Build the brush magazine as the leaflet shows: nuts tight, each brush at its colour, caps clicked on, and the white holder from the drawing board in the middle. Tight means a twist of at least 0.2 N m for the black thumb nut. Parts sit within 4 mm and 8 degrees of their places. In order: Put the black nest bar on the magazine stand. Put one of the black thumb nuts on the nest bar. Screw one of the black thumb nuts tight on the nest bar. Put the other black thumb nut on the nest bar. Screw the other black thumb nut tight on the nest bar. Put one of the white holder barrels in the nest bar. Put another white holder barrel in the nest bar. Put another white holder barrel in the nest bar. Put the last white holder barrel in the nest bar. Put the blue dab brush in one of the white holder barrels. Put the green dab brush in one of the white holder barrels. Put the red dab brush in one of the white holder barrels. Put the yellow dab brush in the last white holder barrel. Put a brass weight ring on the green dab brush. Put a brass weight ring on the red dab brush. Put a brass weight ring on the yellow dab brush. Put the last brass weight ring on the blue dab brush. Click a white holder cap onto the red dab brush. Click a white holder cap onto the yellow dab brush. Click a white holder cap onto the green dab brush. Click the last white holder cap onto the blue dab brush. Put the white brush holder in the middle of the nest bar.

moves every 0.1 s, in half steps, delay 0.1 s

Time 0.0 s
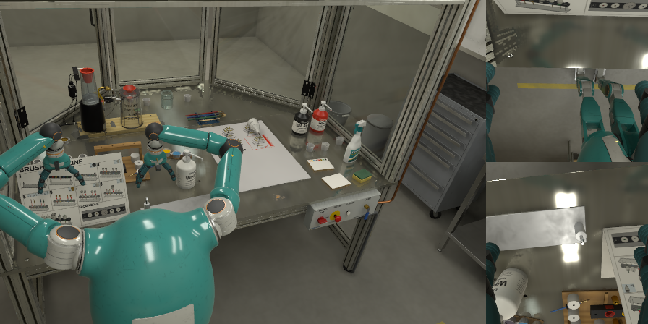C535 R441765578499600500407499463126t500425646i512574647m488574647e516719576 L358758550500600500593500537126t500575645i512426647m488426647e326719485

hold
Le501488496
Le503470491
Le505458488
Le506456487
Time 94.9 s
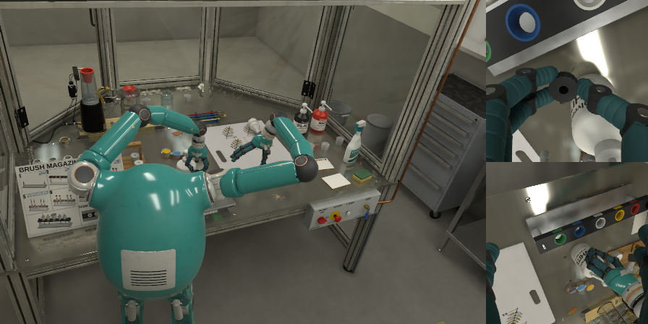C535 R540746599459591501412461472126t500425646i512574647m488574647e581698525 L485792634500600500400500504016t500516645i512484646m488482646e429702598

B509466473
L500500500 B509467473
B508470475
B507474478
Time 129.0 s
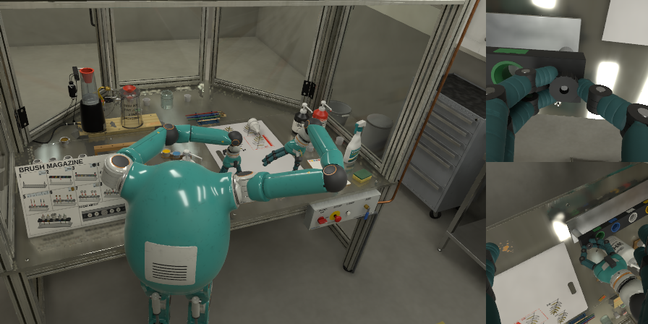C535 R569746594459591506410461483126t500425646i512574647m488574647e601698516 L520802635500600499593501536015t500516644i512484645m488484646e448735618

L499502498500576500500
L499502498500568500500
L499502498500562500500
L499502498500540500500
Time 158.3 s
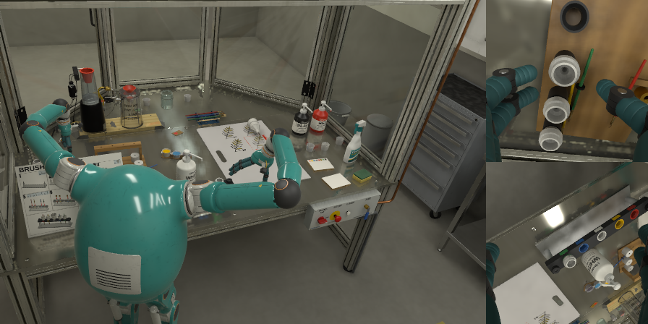C535 R535746572460591510408461492126t500425646i512574647m488574647e559698491 L316801670500600500549500413055t500537645i512465646m488465646e318732596

L500500500
hold
L500502500
L495516497
L492532494
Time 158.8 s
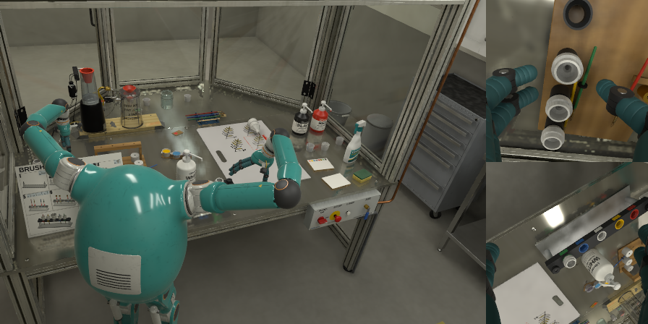C535 R535746572460591510408461492126t500425646i512574647m488574647e559698491 L316801670500600500548500413055t500537645i512465646m488465646e318732595

L492546494
L494552495
L497552497
L498542501
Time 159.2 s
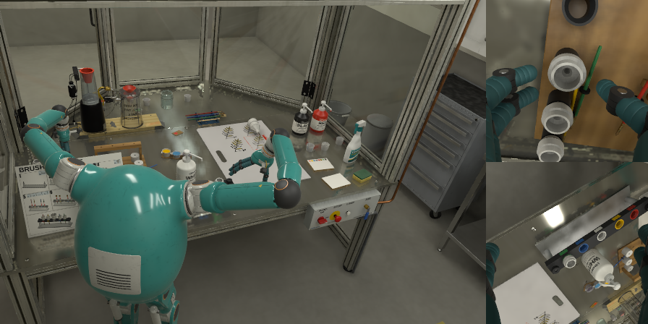C535 R535746572460591510408461492126t500425646i512574647m488574647e559698491 L314811668500600500548500413055t500537645i512465646m488465646e318737596

L500528500500500500500
L500516500t500496500i500504500m500504500
L500508500t500488500i500512500m500512500
L500504500
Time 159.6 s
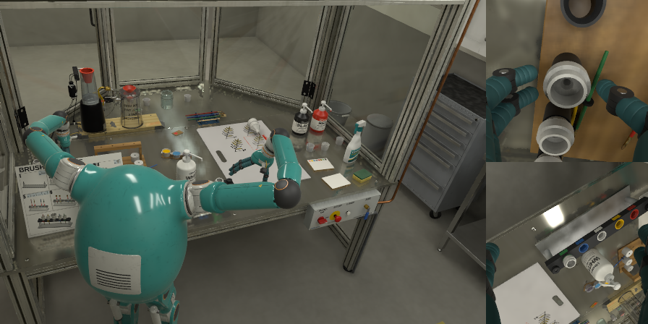C535 R535746572460591510408461492126t500425646i512574647m488574647e559698491 L314816668500600500548500413054t500536645i512465646m488465646e319739596

L500502500t500497500i500502500m500503500
Lt500488497i500508498m500508498
Lt500476491i500517495m500517495
Lt500469486i500524492m500524492
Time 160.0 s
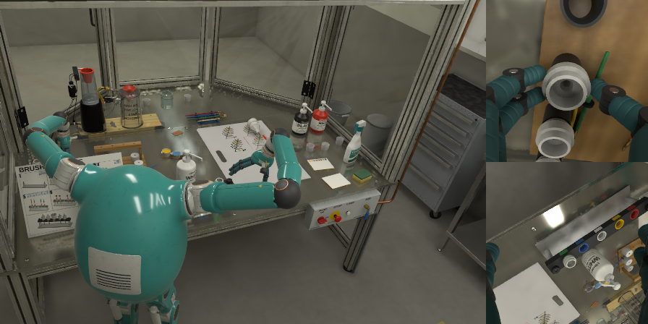C535 R535746572460591510408461492126t500425646i512574647m488574647e559698491 L314817668500600500548500413038t500528645i512473646m488473646e319740596

hold
L498492501t500470487i500524492m500524492
L499482503
L503464501t500471488
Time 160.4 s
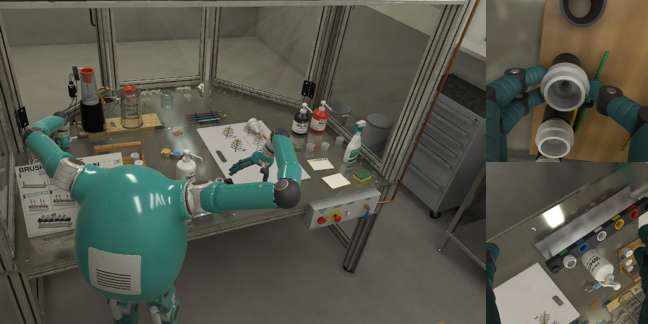C535 R535746572460591510408461492126t500425646i512574647m488574647e559698491 L314816668500600500548500413033t500525644i512475646m488475646e319739596

L510450497t500472488
L538454488498500501500e488462489
L569468478
L590478473
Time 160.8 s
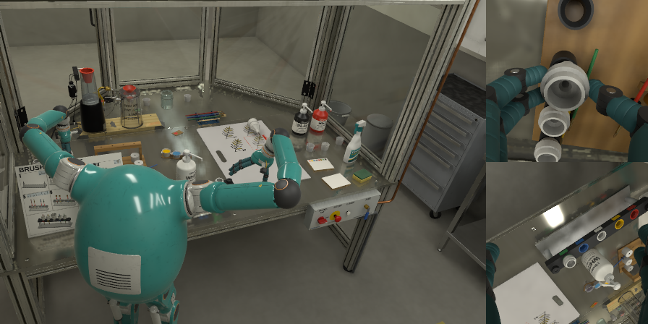C535 R535746572460591510408461492126t500425646i512574647m488574647e559698491 L320807667500600500548500412033t500525644i512475646m488475646e316732594

L600482472t500473489i500523492m500523492
L605486469498502501500
L606486470
L606486470
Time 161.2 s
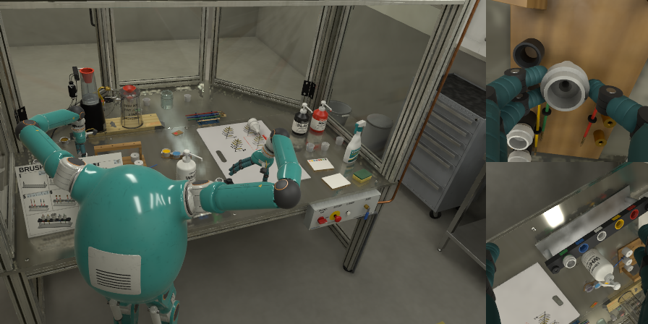C535 R535746572460591510408461492126t500425646i512574647m488574647e559698491 L339804661499600499548500412034t500525644i512475646m488475646e315729593

L606486470497500499500
L606486470
L606488470e532494528
L604486471498500501500
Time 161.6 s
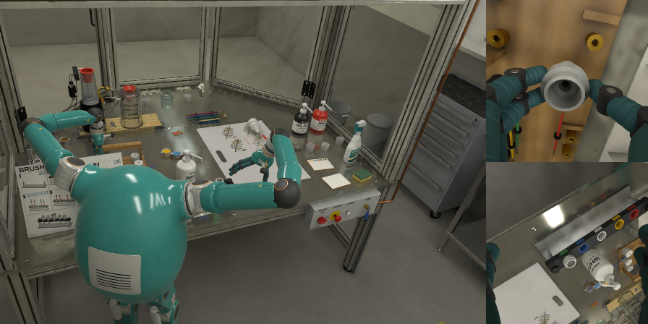C535 R535746572460591510408461492126t500425646i512574647m488574647e559698491 L365800654499600499548499412034t500525644i512475646m488475646e321728598

L604484471
L605490469498502501500
L606486470
L604486471
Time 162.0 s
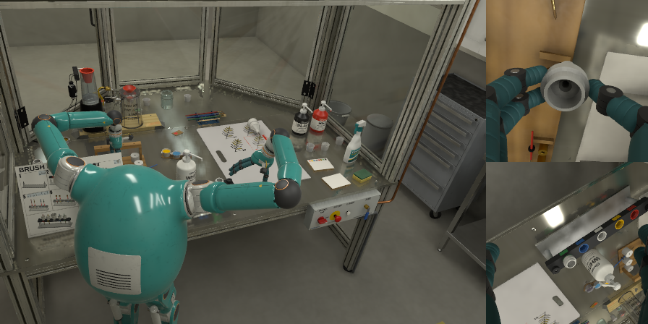C535 R535746572460591510408461492126t500425646i512574647m488574647e559698491 L388797648498600498547499412034t500525644i512475646m488475646e331728606

L604486471
L605488469
L605486469e574494533
L605488469499502498500e577492530
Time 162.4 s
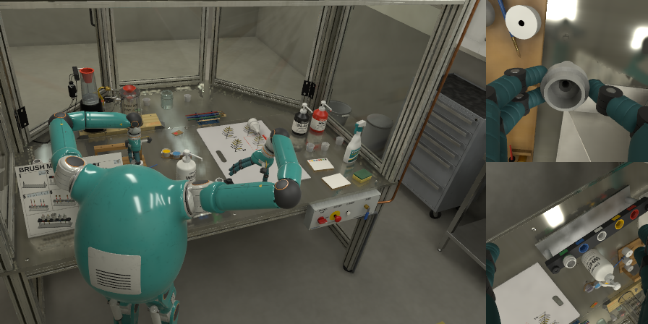C535 R535746572460591510408461492126t500425646i512574647m488574647e559698491 L411795641498600498547499412034t500525644i512475646m488475646e346728614

L605488469
L604488469
L604486469502500499500
L604488469
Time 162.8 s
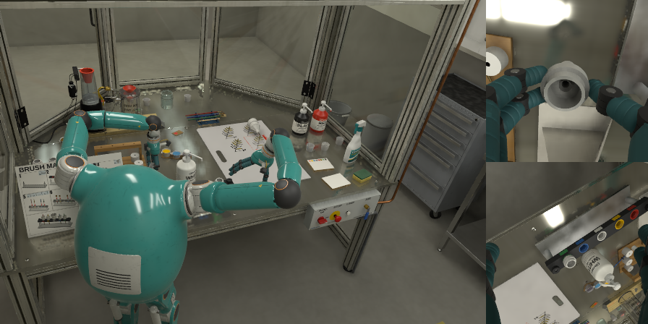C535 R535746572460591510408461492126t500425646i512574647m488574647e559698491 L434792634499600498546499411034t500525644i512475646m488475646e365727618

L605488469
L605486469
L605486467501502497500
L605488467
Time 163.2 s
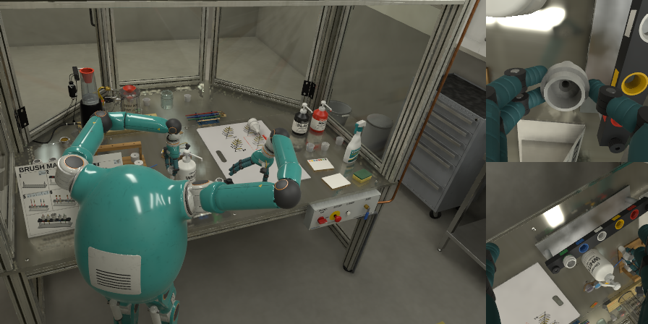C535 R535746572460591510408461492126t500425646i512574647m488574647e559698491 L458789627499600498546499411034t500525644i512475646m488475646e387726618

L604488469
L594488472
L580490474
L555494482
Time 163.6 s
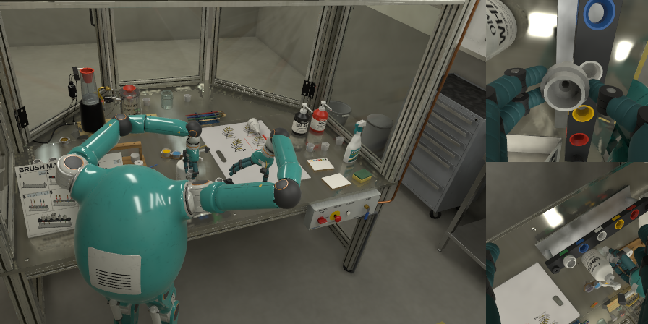C535 R535746572460591510408461492126t500425646i512574647m488574647e559698491 L477787621499600499546499411034t500525644i512475646m488475646e403726614

L533496492
L516498497
L504500499502500499500
L500500500
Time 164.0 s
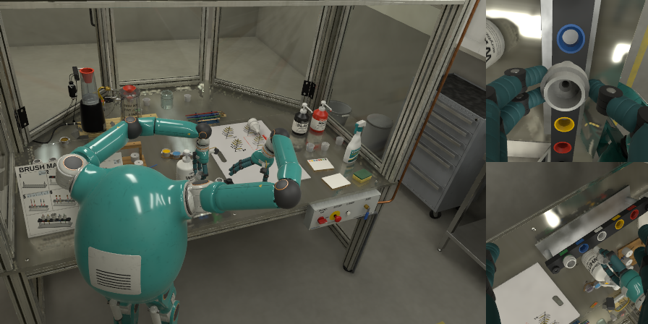C535 R535746572460591510408461492126t500425646i512574647m488574647e559698491 L486786618500600499546499411034t500525644i512475646m488475646e412725610

hold
L503502501
L512508505502500499500
L523516507504500501500
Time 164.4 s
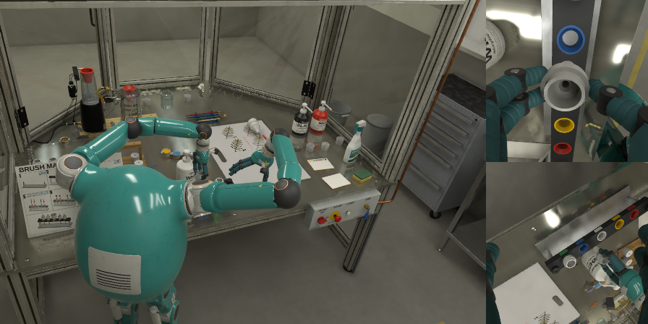C535 R535746572460591510408461492126t500425646i512574647m488574647e559698491 L486786619500600500546500411034t500525644i512475646m488475646e413726610

L532526507506500500500
L532534507506500500500
L521540506
L508542504
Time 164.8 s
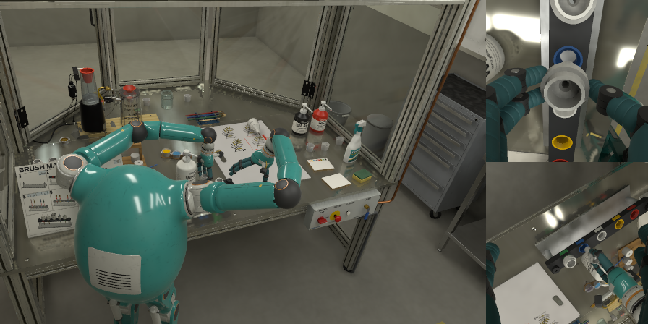C535 R535746572460591510408461492126t500425646i512574647m488574647e559698491 L492792620499600504546504411034t500525644i512475646m488475646e420729606

L501538502
L500532500
L499524498
L500514500
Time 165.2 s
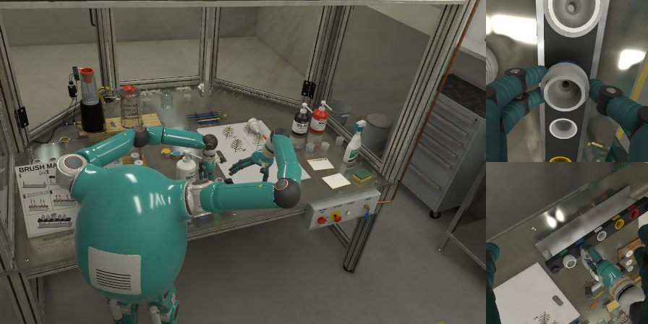C535 R535746572460591510408461492126t500425646i512574647m488574647e559698491 L493800621499600504546504411034t500525644i512475646m488475646e420733606

L500506500
hold
hold
L501502502t500480493i500518494m500518494
Lt500493499i500506499m500506499
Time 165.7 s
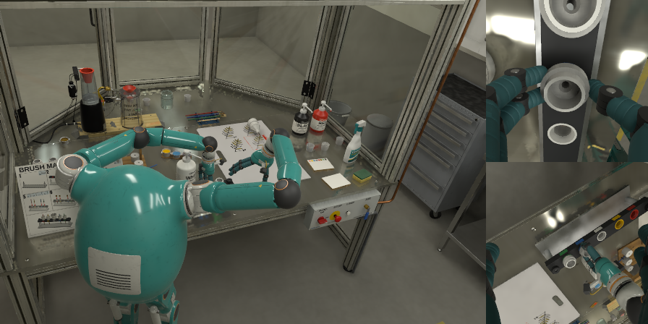C535 R535746572460591510408461492126t500425646i512574647m488574647e559698491 L493801620499600504546504411034t500526644i512475646m488475646e420733606

Lt500501500i500499500m500499500
Lt500502500i500498500m500498500
Lt500502499i500497500m500497500
Lt500503500i500496500m500496500
Lt500505500i500495500m500494500
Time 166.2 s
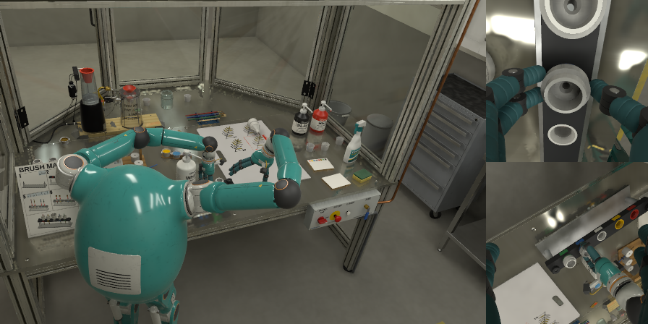C535 R535746572460591510408461492126t500425646i512574647m488574647e559698491 L493801621499600504546504411041t500529644i512471646m488471646e420734606

Lt500505501
L500496500t500503501m500497500
L500482500
L498466501
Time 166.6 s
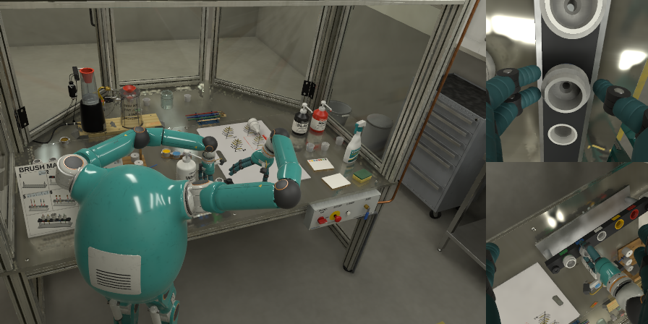C535 R535746572460591510408461492126t500425646i512574647m488574647e559698491 L493800621499600504546504411049t500534645i512468646m488467646e420733606

L486456502501500502500
L466456505499502503500t500503500i500496500m500497500
L435472506497504503500
L408490508494504506500t500503500
